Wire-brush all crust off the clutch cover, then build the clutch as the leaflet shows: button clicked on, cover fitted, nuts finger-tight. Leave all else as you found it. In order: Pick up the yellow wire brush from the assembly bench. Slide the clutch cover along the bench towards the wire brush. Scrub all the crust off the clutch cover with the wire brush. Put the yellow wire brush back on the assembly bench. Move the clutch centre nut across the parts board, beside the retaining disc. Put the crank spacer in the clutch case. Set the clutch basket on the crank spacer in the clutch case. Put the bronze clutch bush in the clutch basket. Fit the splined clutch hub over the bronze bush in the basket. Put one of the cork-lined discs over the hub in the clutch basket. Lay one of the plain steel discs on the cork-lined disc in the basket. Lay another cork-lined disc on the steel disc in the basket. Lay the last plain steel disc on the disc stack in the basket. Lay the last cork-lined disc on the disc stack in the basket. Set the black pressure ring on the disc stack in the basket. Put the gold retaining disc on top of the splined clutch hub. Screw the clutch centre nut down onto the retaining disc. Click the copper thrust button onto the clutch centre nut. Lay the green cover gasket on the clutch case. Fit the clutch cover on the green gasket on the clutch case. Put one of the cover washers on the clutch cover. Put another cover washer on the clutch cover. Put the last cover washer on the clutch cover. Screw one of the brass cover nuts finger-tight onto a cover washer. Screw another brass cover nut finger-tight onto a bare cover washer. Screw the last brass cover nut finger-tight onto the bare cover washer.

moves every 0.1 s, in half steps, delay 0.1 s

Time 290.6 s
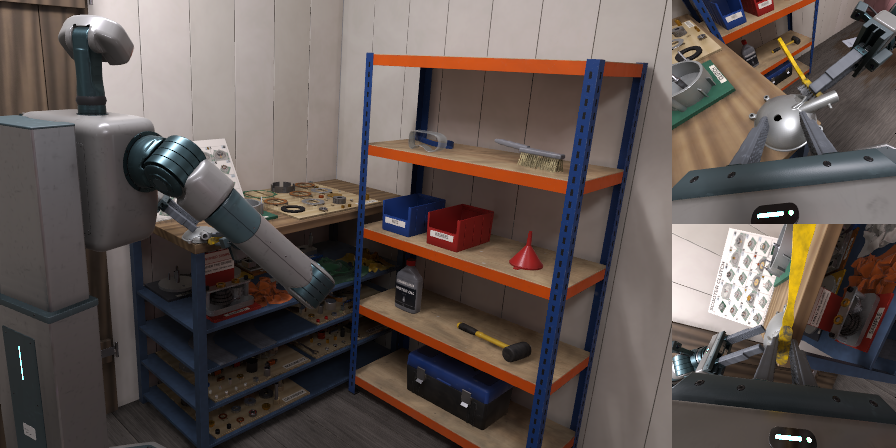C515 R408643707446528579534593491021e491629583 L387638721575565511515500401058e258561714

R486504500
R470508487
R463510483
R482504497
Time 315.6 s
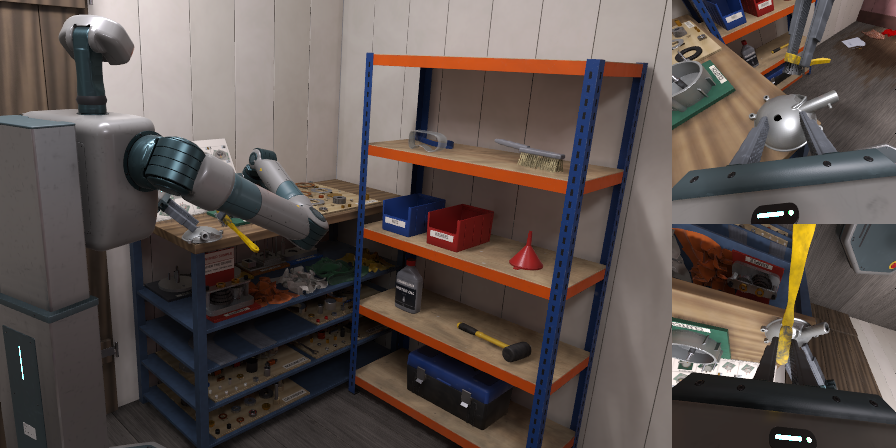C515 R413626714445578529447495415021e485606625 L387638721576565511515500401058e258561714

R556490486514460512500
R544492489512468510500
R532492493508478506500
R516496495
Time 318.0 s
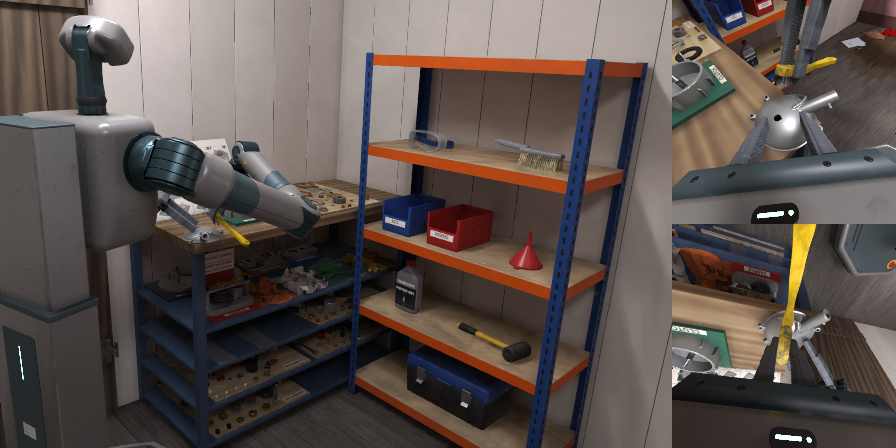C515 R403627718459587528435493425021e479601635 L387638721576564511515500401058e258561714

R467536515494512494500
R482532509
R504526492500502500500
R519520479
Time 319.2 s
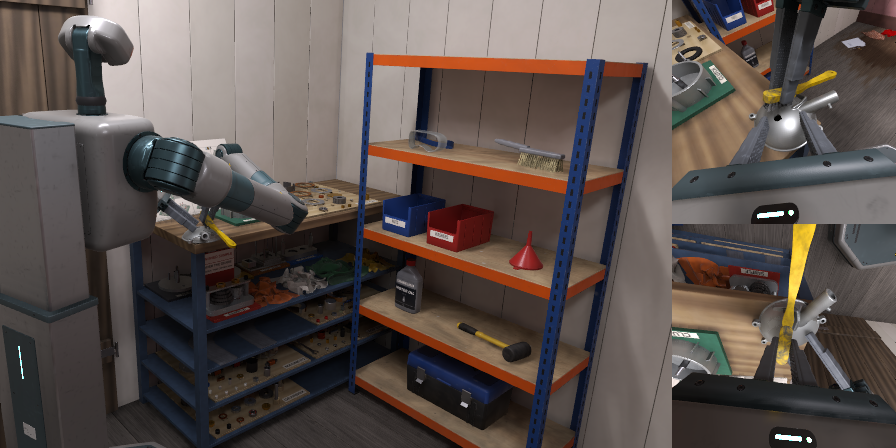C515 R396632721464589529428494430021e470601642 L387638721576564511515500401058e258561714

R515516484
R488500512
R471490531
R467488535
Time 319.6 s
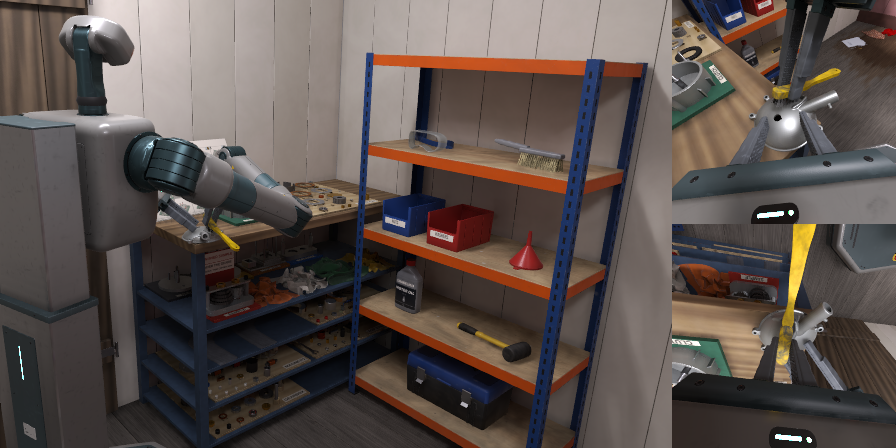C515 R398633720465589527428493431021e473602639 L387638721576565511515500401058e258561714

R486500514
R512512486e509520482
R529520465
R533524463
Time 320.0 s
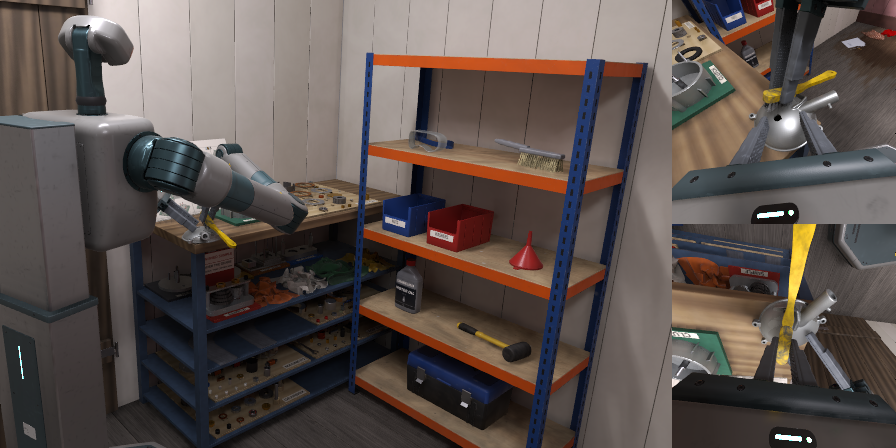C515 R396632721464589528428493430021e470601642 L387638721576564511515500401058e258561714

R513516484
R488500514
R471490531
R467488535
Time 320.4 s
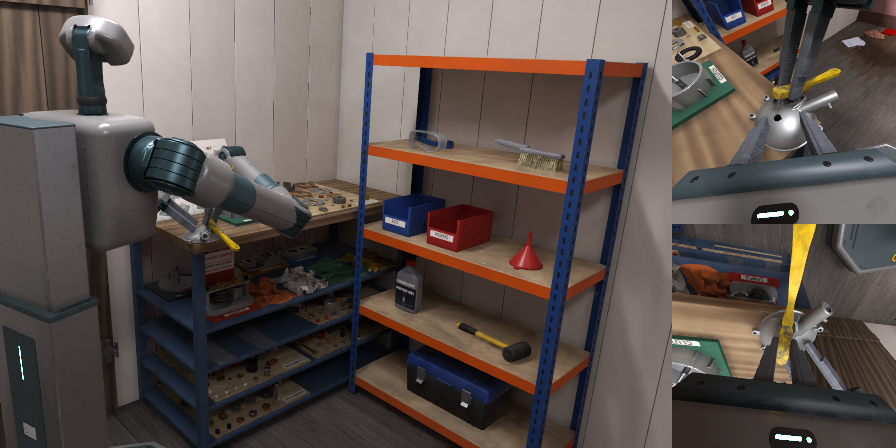C515 R398633720465590527428493431021e473603639 L387638721576565511515500401058e258561714

R486500514
R510512486
R529520467
R533524463
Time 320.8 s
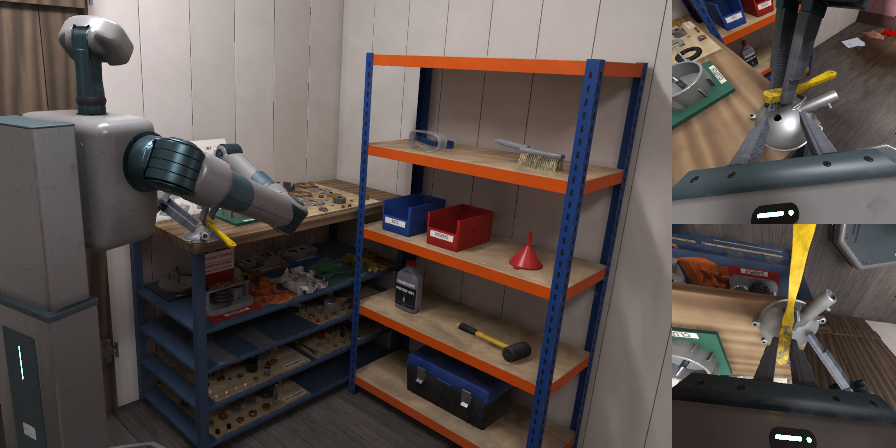C515 R396632721464589529428493430021e470601642 L387638721576564511515500401058e258561714

R514516486
R488500514
R471490531
R467488535
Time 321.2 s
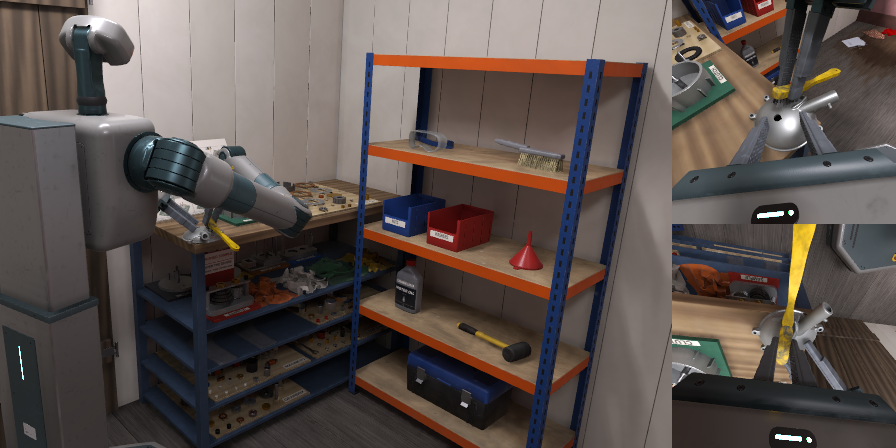C515 R398633720465590527428493431021e473602639 L387638721576565511515500401058e258561714

R486500514
R512512486
R531522467
R533524463
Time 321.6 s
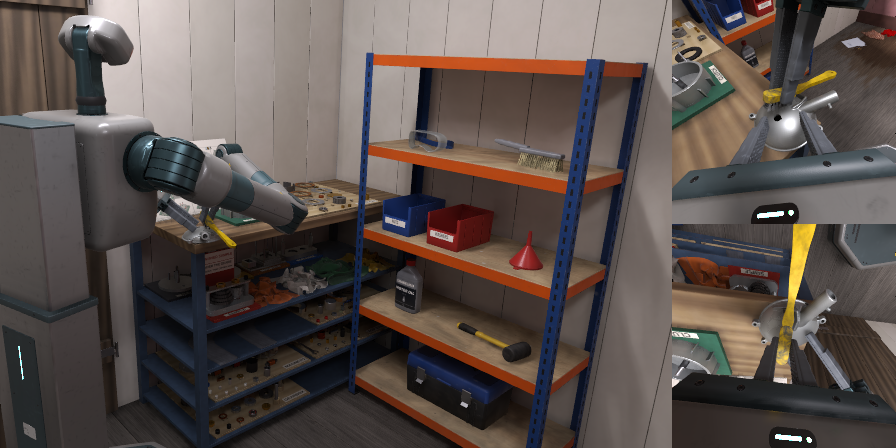C515 R396632721464589529428493430021e470601642 L387638721576564511515500401058e258561714

R513516484
R488500514
R471490531
R467488535
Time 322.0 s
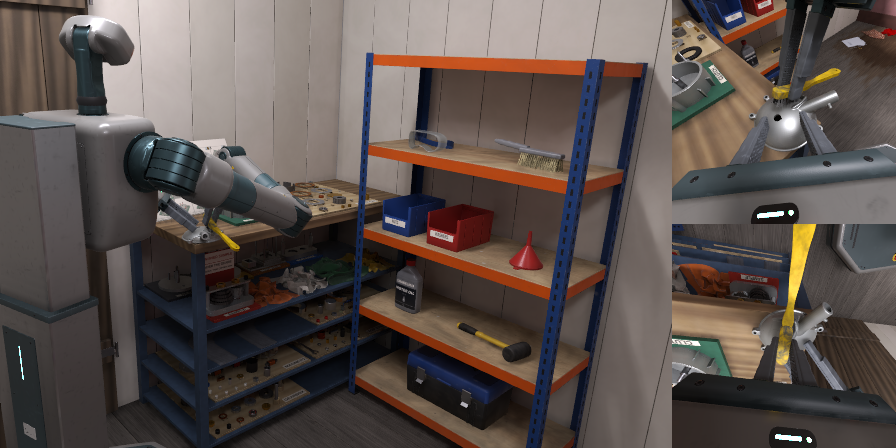C515 R398633720465589527428493431021e473602639 L387638721576565511515500401058e258561714

R486500514
R512512486
R531522467
R533524463e525528463
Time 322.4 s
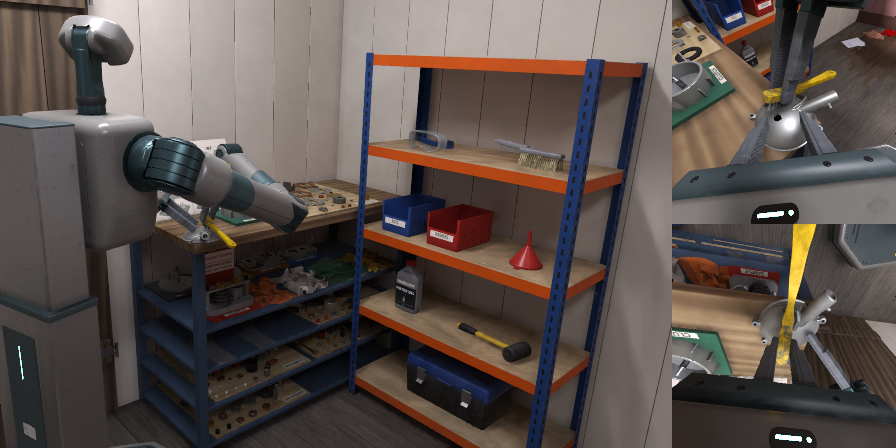C515 R396632721464589528428493430021e471601642 L387638721576564511515500401058e258561714

R513516484e504516486
R488500514
R471490531
R467488535
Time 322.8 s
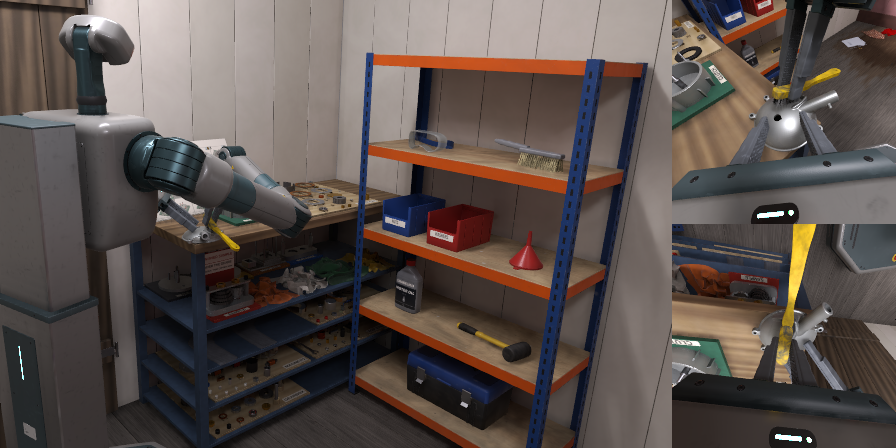C515 R398633720465590527428493431021e473603639 L387638721576565511515500401058e258561714

R486500514
R508510490
R519514481
hold
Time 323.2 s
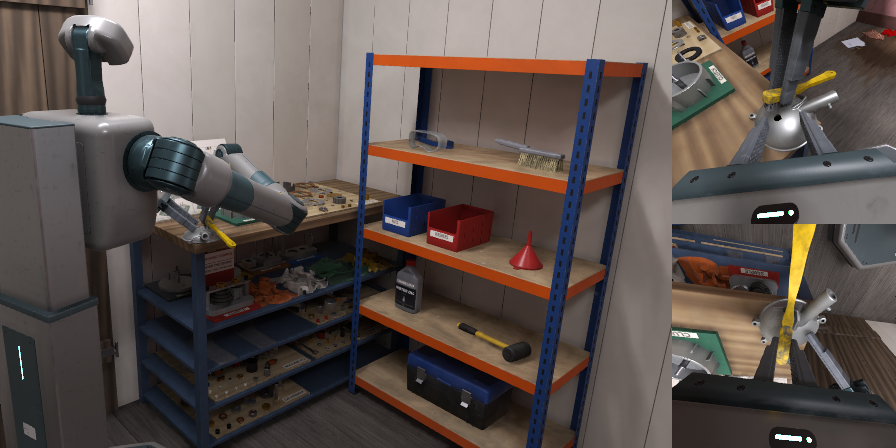C515 R396632722464589528429493430021e470601642 L387638721576564511515500401058e258561714

hold
hold
R506504494
R510494492
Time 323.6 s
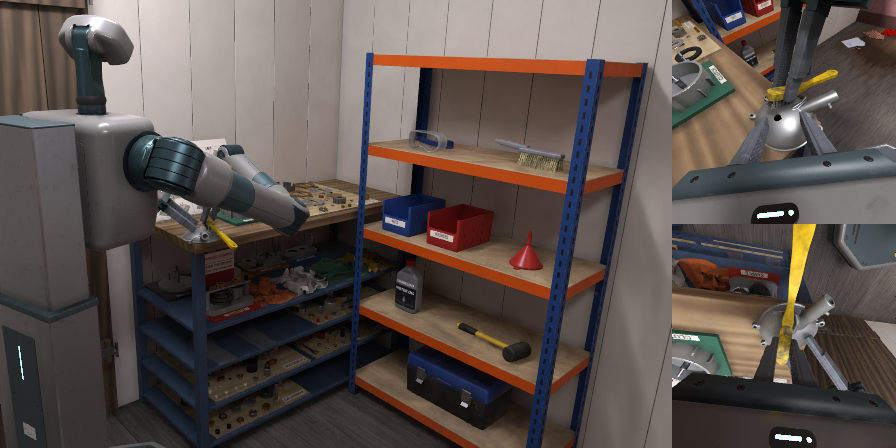C515 R396632721464589528429493430021e471602640 L387638721576564511515500401058e258561714

R518480487500496502500
R529466485502492504500
R541466481506484506500
R551474482510476510500
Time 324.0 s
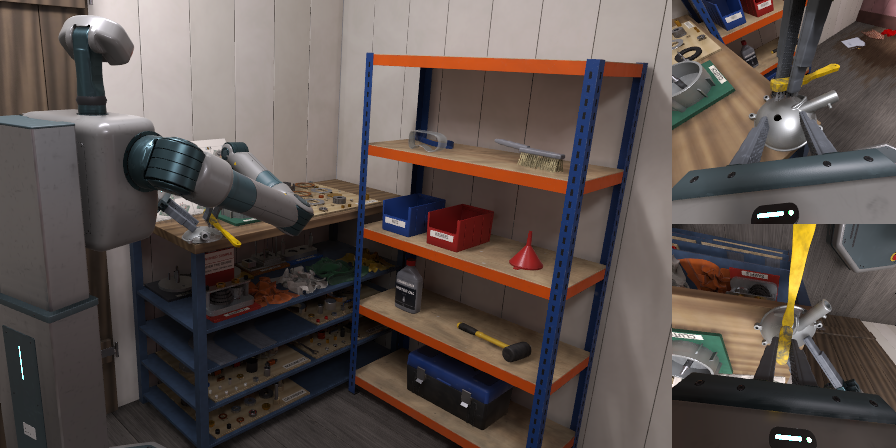C515 R400629719462588528431493428021e474601639 L387638721576564511515500401058e258561714

R557484482512468514500
R561490482513464516500
R563494482515464519500
R563496482517464519500
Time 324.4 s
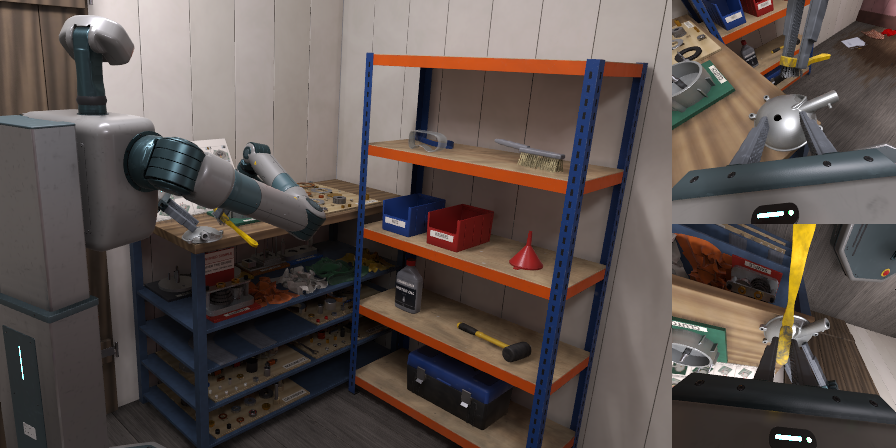C515 R410626715449582525447494415021e483601631 L387638721576565511515500401058e258561714

R561494482517466519500
R555492484517470517500
R542496485514476512500
R530498491508484508500
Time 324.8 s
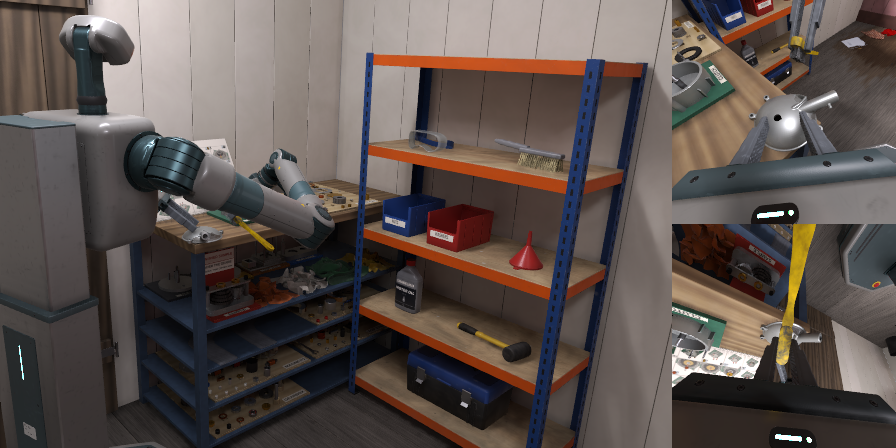C515 R421625713435573522466498406021e489604623 L387638721576565511515500401058e258561714

R514498494504492504500
hold
hold
R502500500
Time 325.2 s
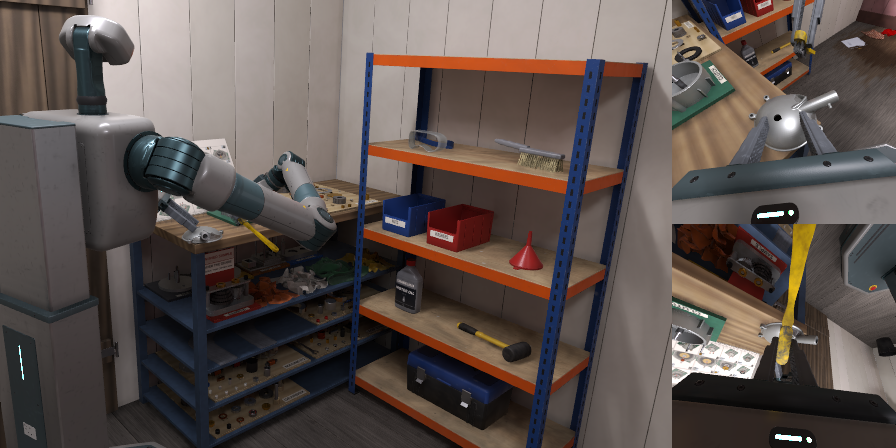C515 R423625712432571520471500404021e490605621 L387638721576565511515500401058e258561714

hold
L498524496
L496514496
L494498496498498508500
L492478494494494510500
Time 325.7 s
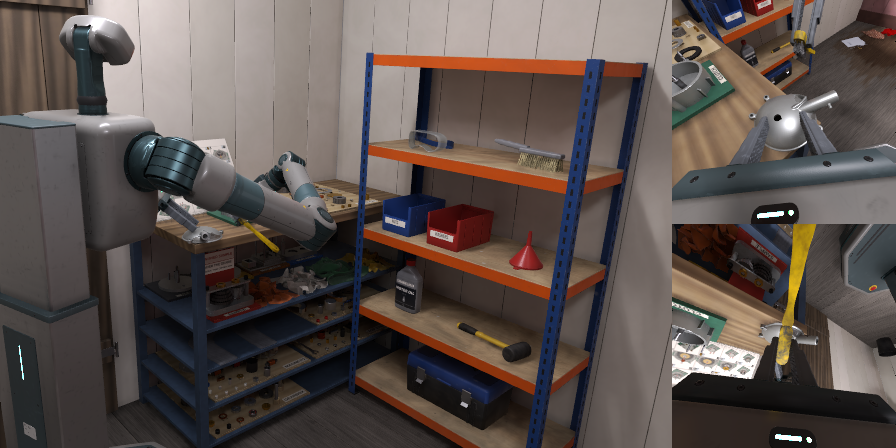C515 R424625712432571520471500404021e490605621 L387638721575565511515500401058e258561714

L494458490486486512492
Re498500502 L503454482473472515500e527454517
L511472476461460521500
L517490475453448526500
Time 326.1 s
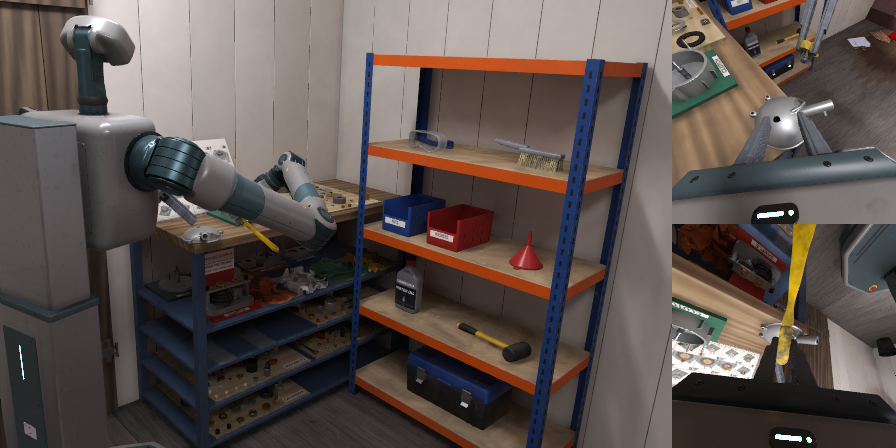C515 R423625712432571520471500404021e490605621 L386632719569572511527489404050e259556714

L521500475449442530500
R500500498 L521504473451436530500e599474539
L521502473455434531500e605474535
L519502473459432533500e609474532
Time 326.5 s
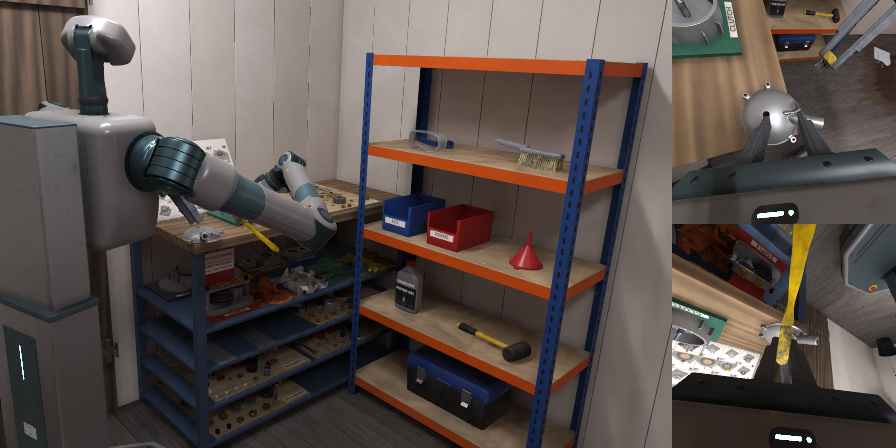C515 R423625712432571520471500404021e490605621 L390633715551586508562470428050e273551721

L519500473463430533500e609476528
L519500473467428533500e615474522
L519500473473426533500
L519500473477424533500
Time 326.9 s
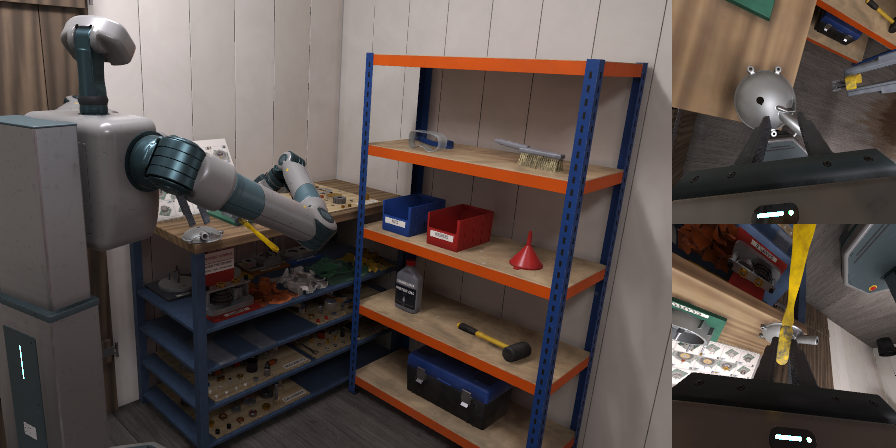C515 R423625712432571520471500404021e490605621 L393633710529595505592473470050e292546726

L517500473481424535500
L515506474485430532500e604484501
L513514476491440528500e592496499
L509528482495460520500e568508498
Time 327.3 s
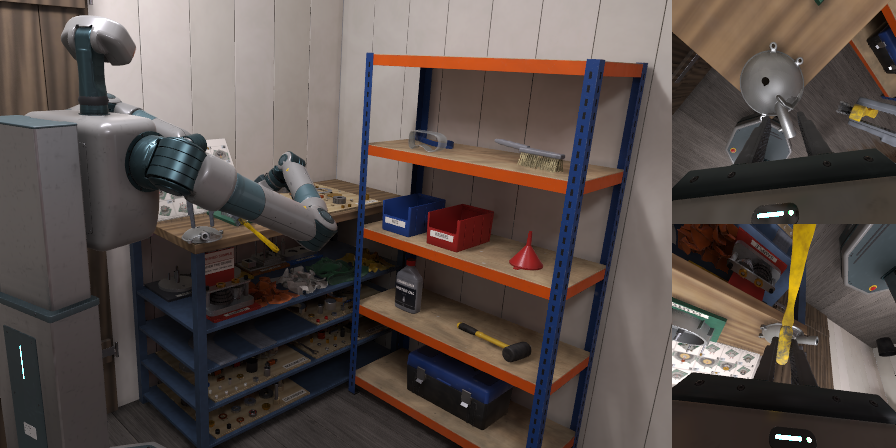C515 R424625712432571520471500404021e490605621 L397634706507600501598493517050e311542728

L504538490498478512500
L500542496498490504500
L500538498
L498530498
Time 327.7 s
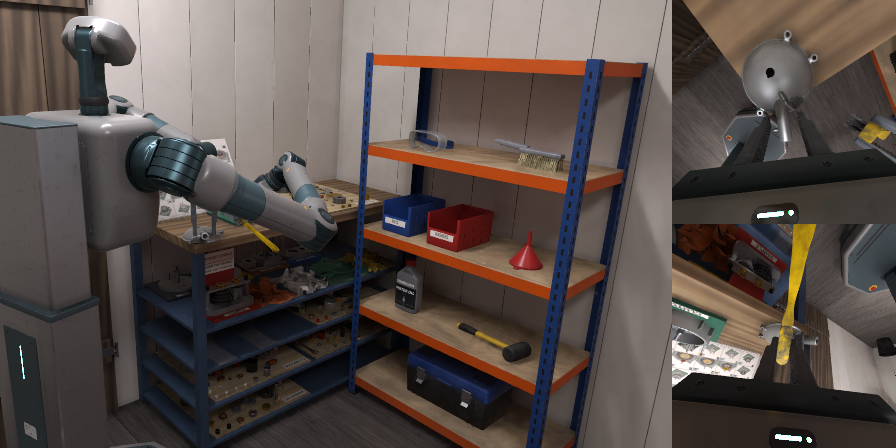C515 R424625712432571520471500404021e490605621 L398640705500600500595500532050e321545728

L498520498
L500510498
L500502498502500500460
L500500498500500500460
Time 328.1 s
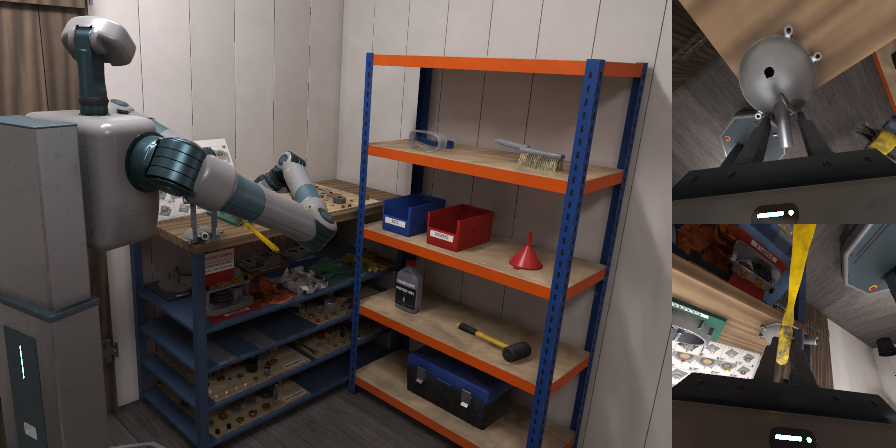C515 R424625712432571520471500404021e490605621 L398644705500600500595500532047e321548728

L498498498500500500468
hold
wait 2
L502498500500496500500
L506498500500488500500
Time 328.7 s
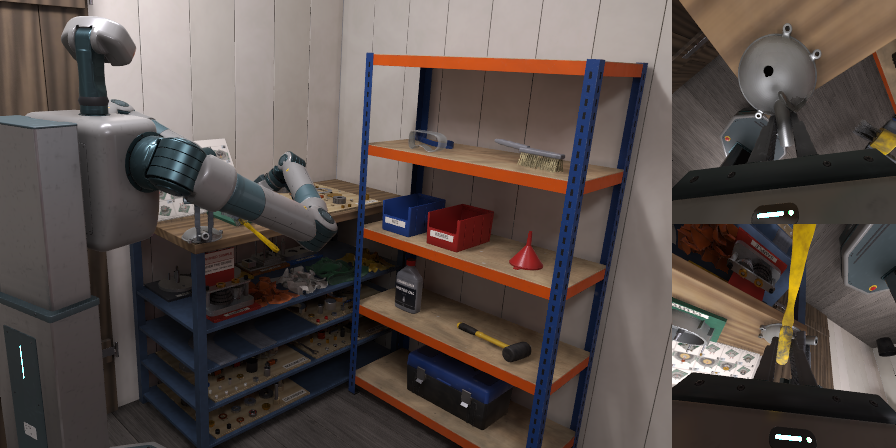C515 R424625712432571520471500404021e490605621 L398644704500600500595500532026e321548728

L514498502500474500500
L522498507500462500500
L526498511502452500500
L528498515502446500500
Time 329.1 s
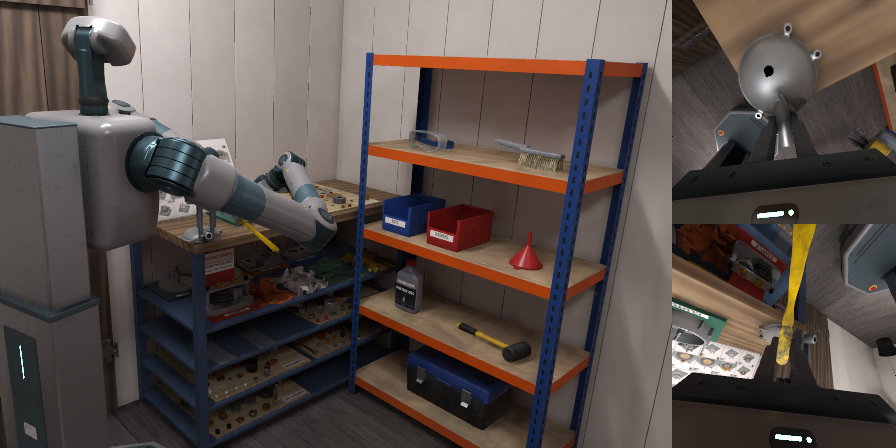C515 R424625712432571520471500404021e490605621 L400644705500600499589501545026e323548728

L525498519502446500500e524500497
L521498519500452498500
L516498515502464500500
L510498510502476500500
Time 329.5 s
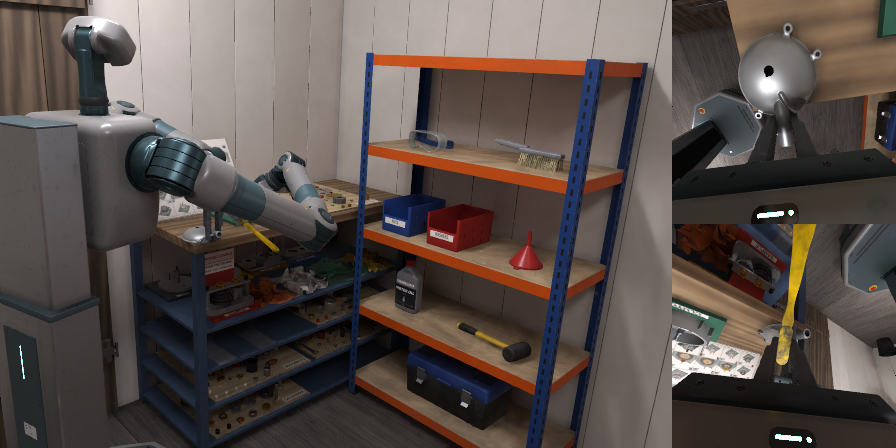C515 R424625712432571520471500404021e490605621 L405644709500600500570500571026e326549727

L506498504502488500500
hold
hold
hold
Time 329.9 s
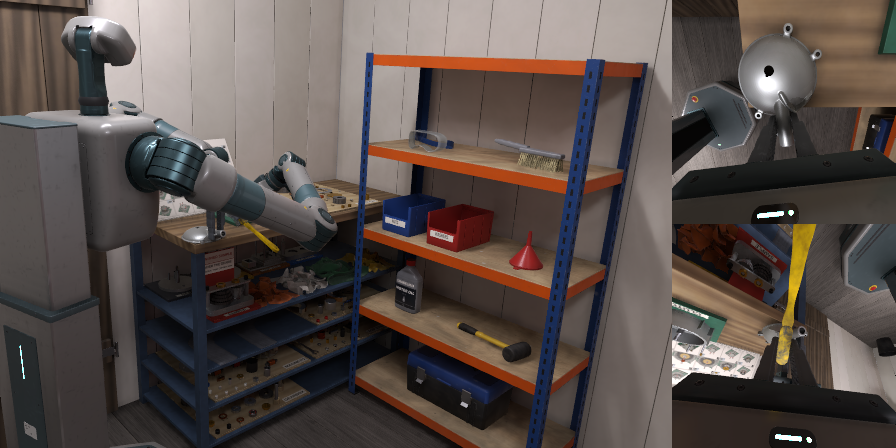C515 R424625712432571520471500404021e490605621 L406644710500600500562500579026e328549727

R502502496500502502500 L498498498500500500520
R504506492502504506500 L498496498
R510516486504510512500 L498486498
R517522483505516516500 L500472498
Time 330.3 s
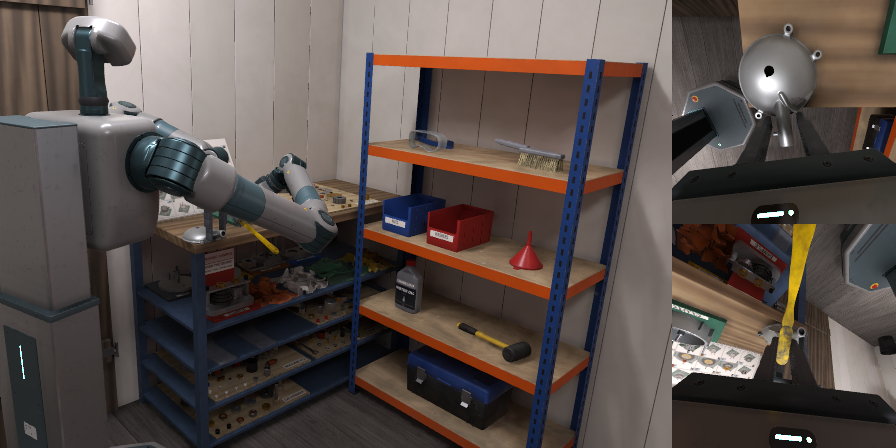C515 R424626711431569522470500405021e491606619 L406644710500600500562500579046e327549727

R521528479505520520500 L498452500502506496500
R521530479507522522500 L494440502502518494512
R521530479507522522500 L486448506504538488500
R521530479507522522500 L482466507507556482500
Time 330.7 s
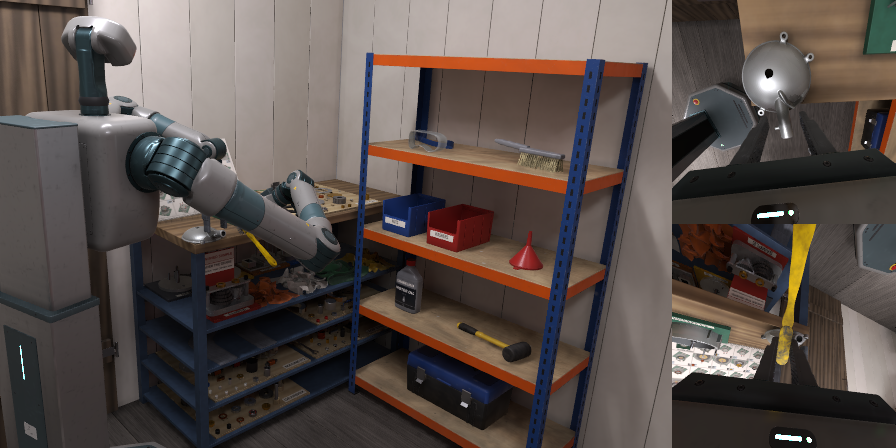C515 R428631708426559533458499409021e493615608 L406635711502600501567498574058e325545727

R517530479507520522500 L476484509511570476500e420502505
R509530480507520524500 L474492511515576472500e410510503
R495530480505520526500 L474496511519580473500e410510499
R483530479505520526500 L474498511521580475500
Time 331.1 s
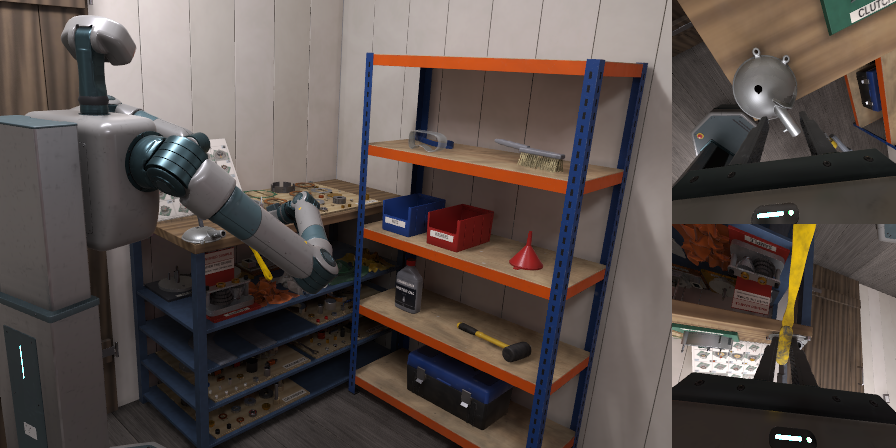C515 R431637705424546545447495415021e492624593 L402632713518598504591482538058e311544728

R475528481505518526500 L476496511525580475500
R471528481507518526500e450558442 L474494511529578475500
R469528481507518526500e444556444 L474494511535576475500
R469528481507516526500e440556444 L474494511537574475500
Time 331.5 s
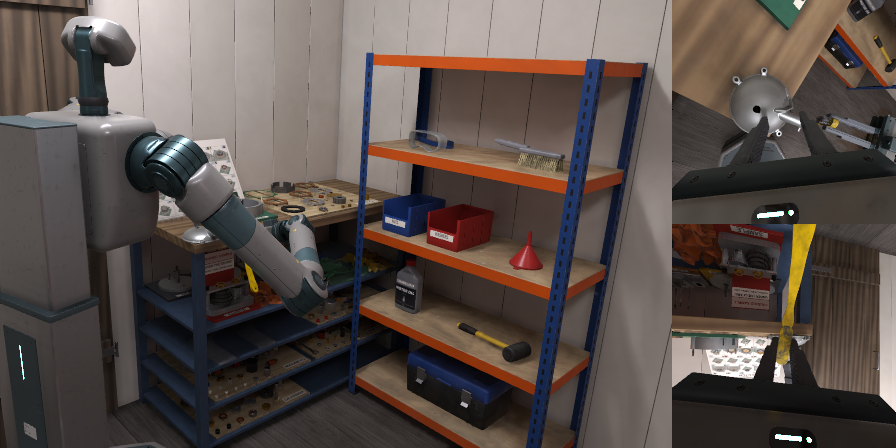C515 R426643701423532555439488422021e486635582 L397632715536593506593465486058e294547727

R471528479507516526500 L474496509541574477500
R471528481505516528500 L474494509543572477500
R471528481505514528500 L474494511547570478500e419512473
R473524481505514526500 L474492511549568478500
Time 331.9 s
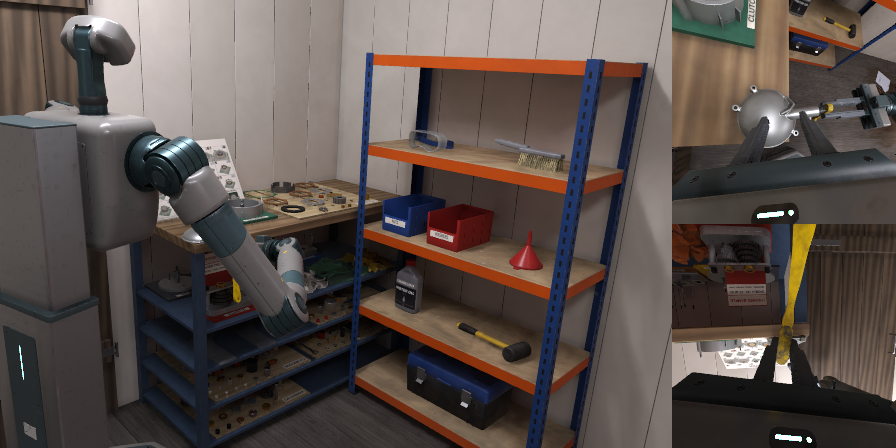C515 R421648698425517564434480428021e475645571 L392631717553585509569463438058e278550723

R478518485505510520500 L474492511553566478500
R486514490504508512500 L474494509555562480500
R494506496502504506500 L478502509553554482500
L484514507545544483500
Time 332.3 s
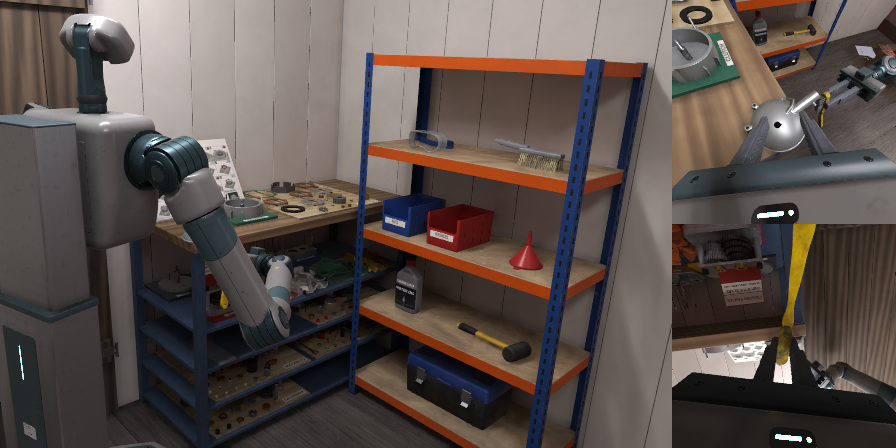C515 R417652696428506569432474431021e464650564 L387630720567573511533483407058e264552717

R500498498 L496532504530530489500e484526491
L504544502516516495500e502528502
L506544500e512528506
L504538498e510528504
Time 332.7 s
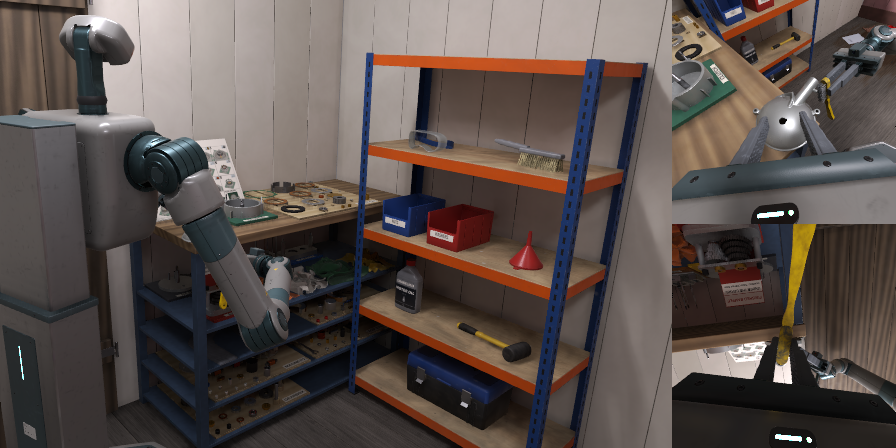C515 R417652696428506569432474432021e464651564 L387637721573567511515499401058e259557714

L502526498e508518504
L500524496
hold
hold
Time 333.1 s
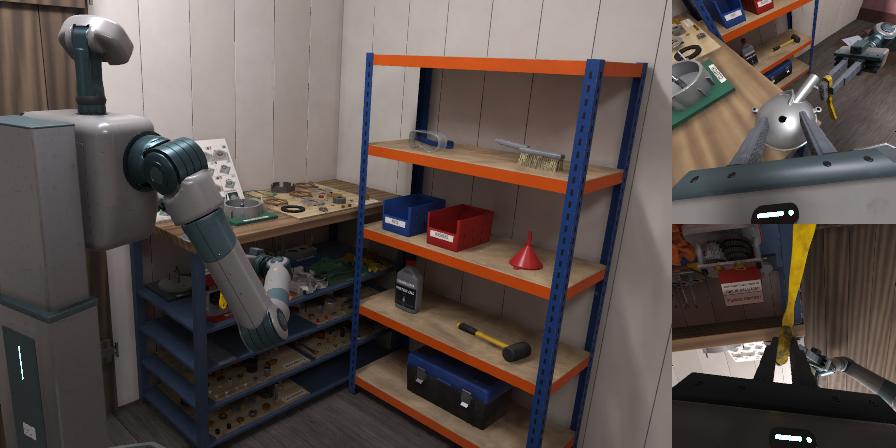C515 R417652695428506569432474432021e464651564 L387638721575565511515500401058e259560714

hold
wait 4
R502496498
hold
hold
